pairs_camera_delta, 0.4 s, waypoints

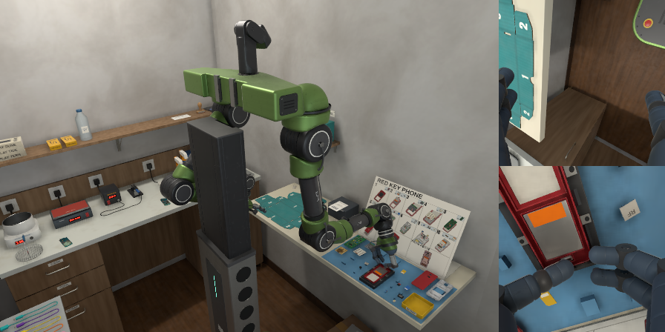R 565 418 1439, 3 88 47, -39 -42 82, 14, tips 0 -16 130, 12 15 131, -12 15 131. L 18 267 1648, 39 67 63, -64 69 -34, 126, tips 0 75 145, 12 -74 147, -12 -74 147. Base. Camera 1931, -6 -91 -41

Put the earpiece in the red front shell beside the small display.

R: position x=-1 y=+10 z=+6 rotation rx=+0.9 ry=-0.1 rz=+0.3 grip=+1 thumb thumb_x=+0 thumb_y=+0 thumb_z=+0 index index_x=+0 index_y=+0 index_z=+0 middle middle_x=+0 middle_y=+1 middle_z=+0 | L: position x=+0 y=+0 z=+0 rotation rx=+0.0 ry=+0.0 rz=+0.1 | base forward=+0 left=+0 turn_left=+0.0
